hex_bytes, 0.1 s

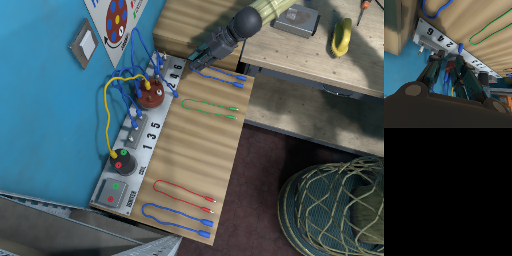R 32 800 563, -63 77 -7, 11 0 -99, 26. Camera 953, 2 93 36, 100 -2 0

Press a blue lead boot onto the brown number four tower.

8037FD800800800800C4F
